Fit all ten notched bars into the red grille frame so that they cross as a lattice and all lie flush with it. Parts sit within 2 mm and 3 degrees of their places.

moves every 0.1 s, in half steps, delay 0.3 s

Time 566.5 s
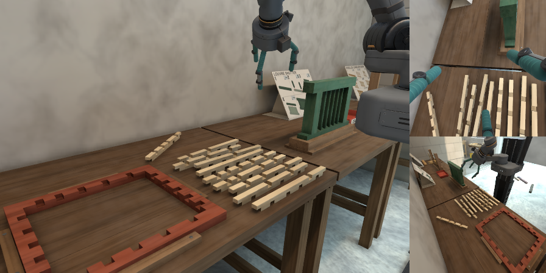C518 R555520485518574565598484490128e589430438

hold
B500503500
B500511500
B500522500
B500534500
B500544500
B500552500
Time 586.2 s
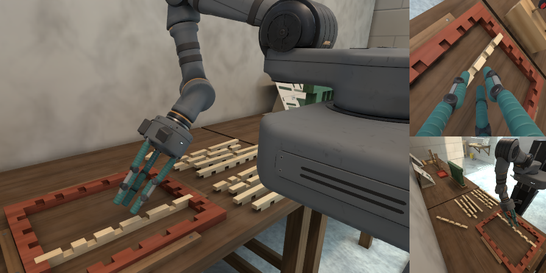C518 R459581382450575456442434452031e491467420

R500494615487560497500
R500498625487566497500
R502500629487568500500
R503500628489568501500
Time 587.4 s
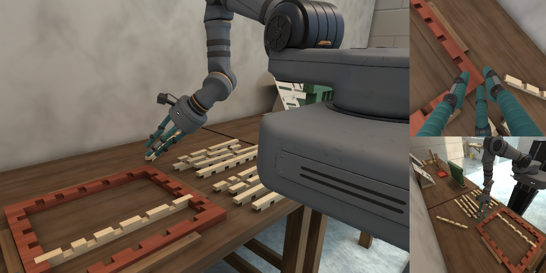C518 R461576453433571521450436559031e512465436

R504502623494570510500
R504502620494568510500
R504506613495564509500
R503510602498558509500
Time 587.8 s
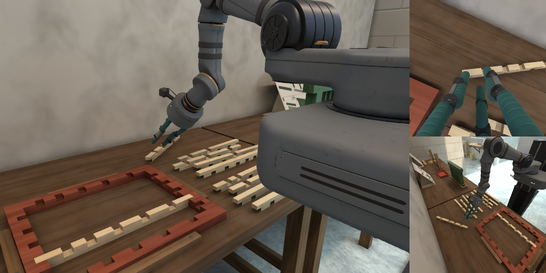C518 R462577481446570546490440579031e509467435

R502512582499548507500
R500514562501538506500
R498516540502526504500
R498520522500516503500
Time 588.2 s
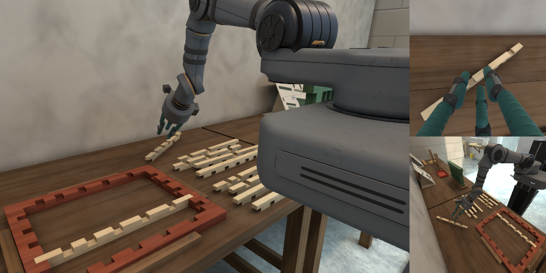C518 R464578505466569564532445577031e504475434

R496518507
R499514502
R498508499
hold
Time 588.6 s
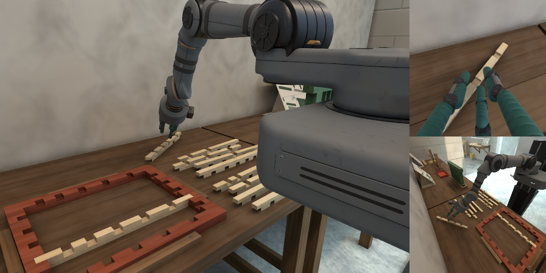C518 R464582515477569569550447569031e500484433

hold
R497506495502500501500
R496512489
R496520492
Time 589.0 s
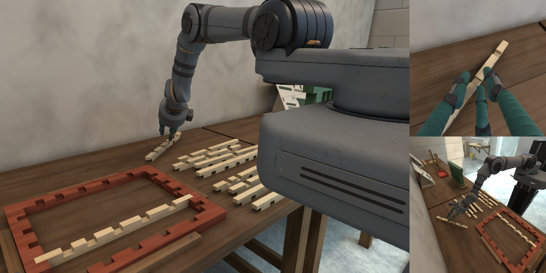C518 R464583516478569569550447569031e500486433

R500524497
R501522498
R500516500
R500510500
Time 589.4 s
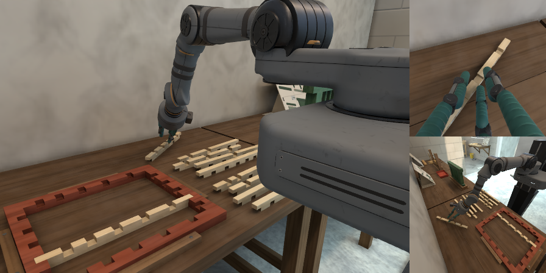C518 R463586514478568570550447568031e499488433

R500506500501500498497
R500504500
R500504500
R500504500
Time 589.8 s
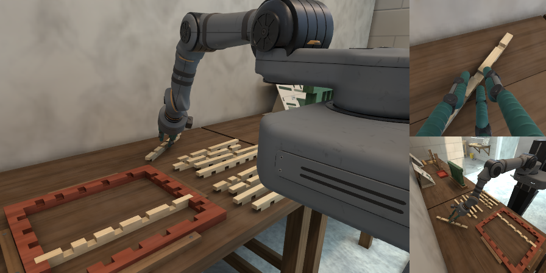C518 R463590514478568570550447568031e499492433

R500504500
hold
hold
R500500500500500500494
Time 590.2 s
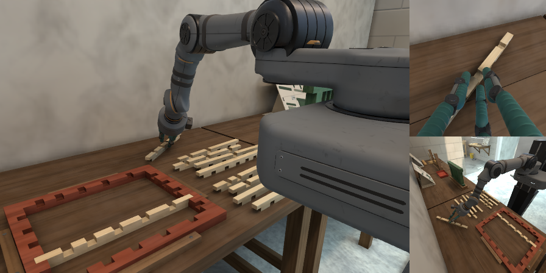C518 R463590514478568570550446568028e499493433

hold
hold
hold
hold
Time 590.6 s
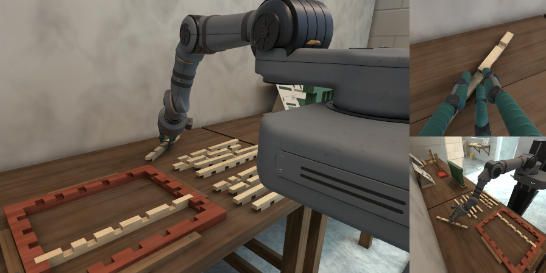C518 R463591514478568570550446568024e499493433

hold
R500490500500500500486
R500476500
R500462500
R501454498
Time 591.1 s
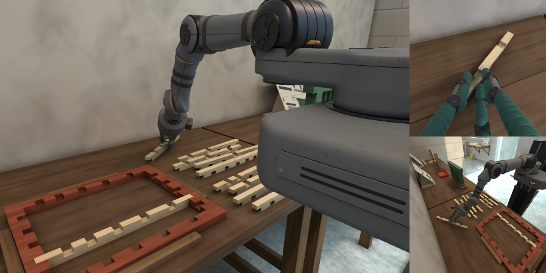C518 R463591514478568570550446568023e499493433

R507458498498504499500
R516466500498508496500
R528474500498516490500
R543478499499524486500
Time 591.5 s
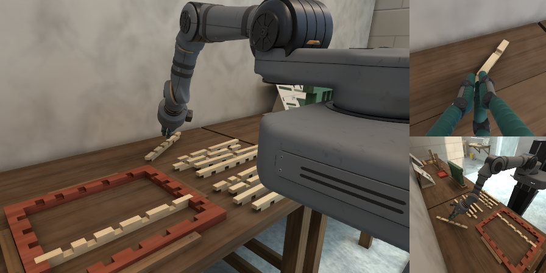C518 R463582514478568570550446568009e499486432

R551486495496530483500
R559494495493532481500
R565500494490536481500
R575510495488540480500
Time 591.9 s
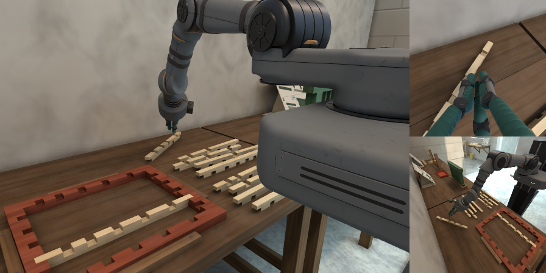C518 R470576514492570571555443562009e497480430

R575520492485540480500
R565530491484536484500
R548538493488528490500
R532544496492518494500
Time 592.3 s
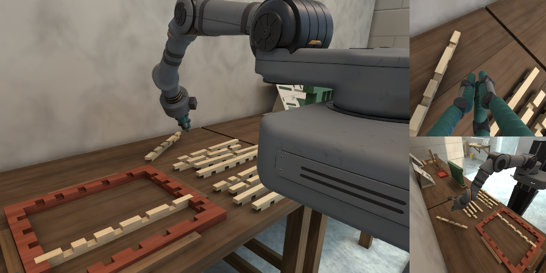C518 R484577513520574564562440550009e496482430

R518540497495510496500
R508528499
R502514501
hold
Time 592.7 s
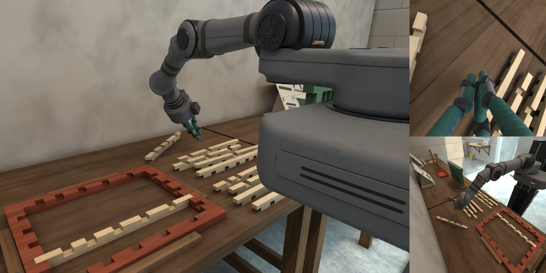C518 R493585512536577553566439544009e497496432

R500502500
hold
hold
R500502500
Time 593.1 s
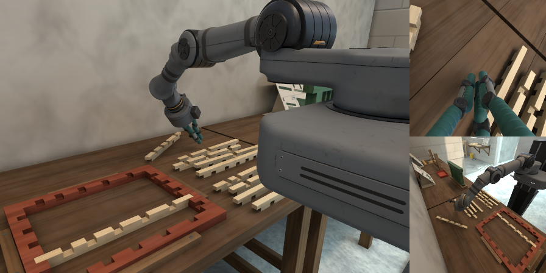C518 R494588512536577552566439544009e497501433

R500506500
R498510499
R500512500
R499510502
R500512500
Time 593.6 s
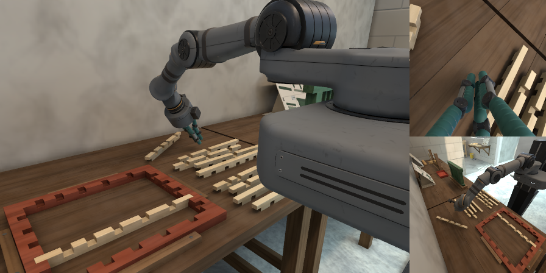C518 R494589512536577552566439544009e498502433

R500510500
hold
hold
R499500502502500501522
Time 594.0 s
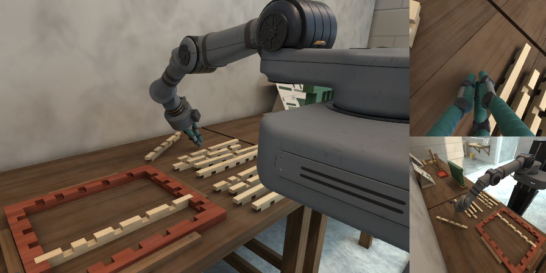C518 R494591512537577552566439544009e498505432

hold
hold
hold
hold
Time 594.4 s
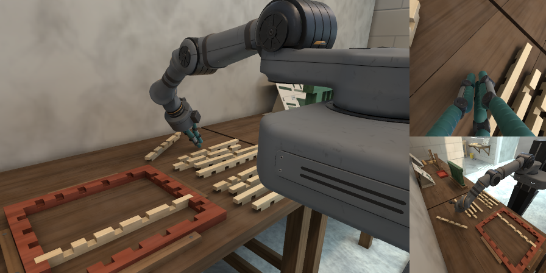C518 R494592512536577552567439543010e498506432

hold
hold
hold
R501490498
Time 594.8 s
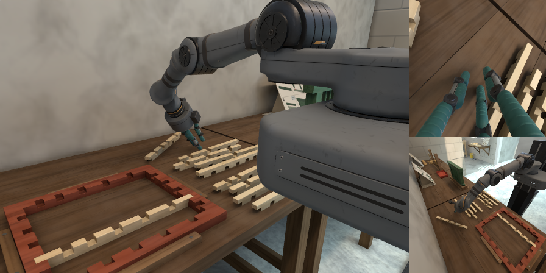C518 R494592512536577553567439543031e498505432

R501478498
R500462500
R500452500
R500446500
R500448500
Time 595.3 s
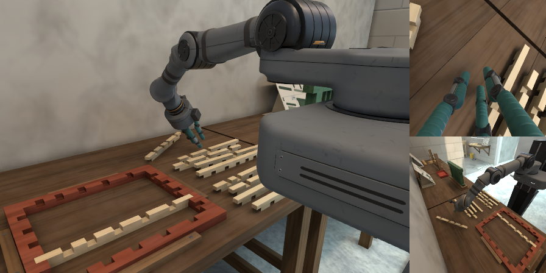C518 R494589512536577553567439543031e497502432

R501460498
R501474498
R501488498498500499500
hold
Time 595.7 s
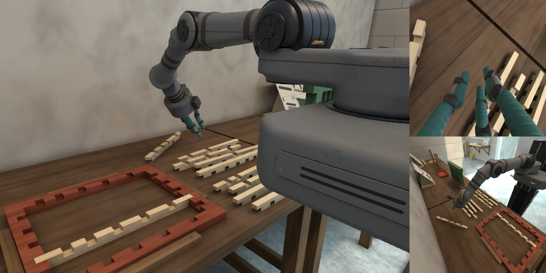C518 R494578512536577553567439543031e497491432

hold
hold
B500495500
B500485500
B500473500
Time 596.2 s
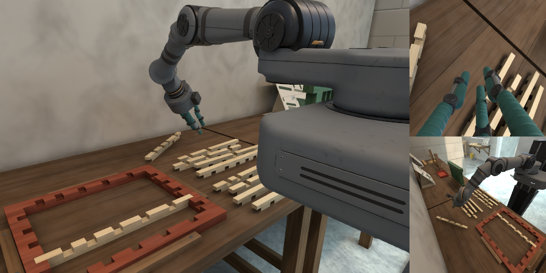C518 R494575512536577552566439544031e497488432

B500463500
B500454501
B500447501
B500441501
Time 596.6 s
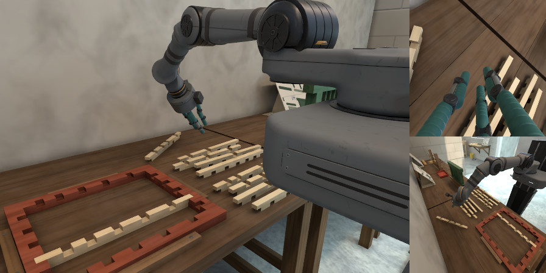C518 R498575515536577553566439543031e501488436

B500436500
B500433501
B500432501
B499433501
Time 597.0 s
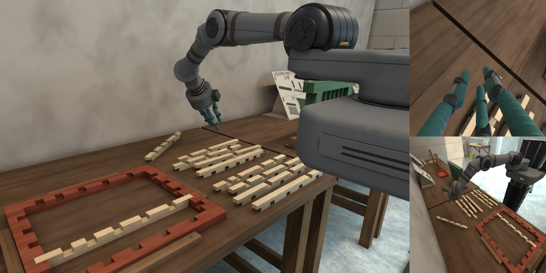C518 R514575530536577553566439544031e518488451

B499436500
R500500500 B500440500
B500446501
B500454501
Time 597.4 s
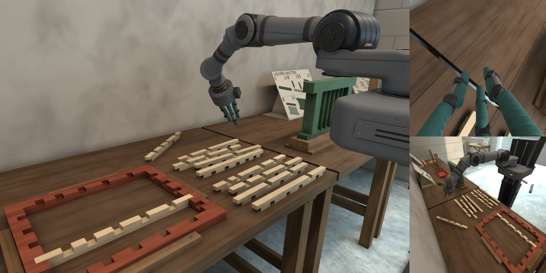C518 R536575549536577552566439544031e539488470

R497498497500500500500 B500463500
B499472500
B499482500
hold
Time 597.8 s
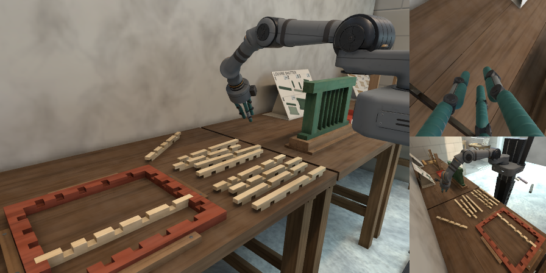C518 R553576566536577552566440544031e557488486

hold
hold
hold
hold
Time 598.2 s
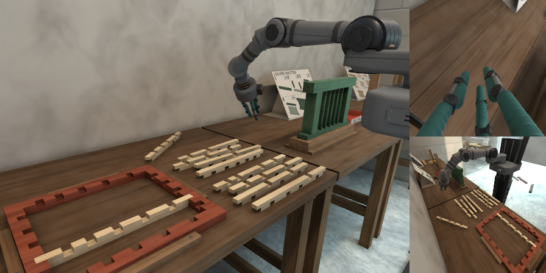C518 R560575571535578552567440544031e563488491

hold
hold
hold
R497500497500494500500
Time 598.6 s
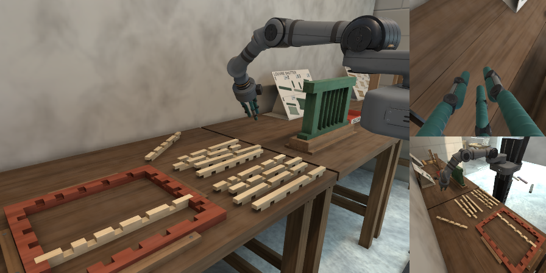C518 R559575570536577552566440544031e563488491

R492500494500488497500
R483500486500478497500
R473498480498466496500
R464498472498452493500
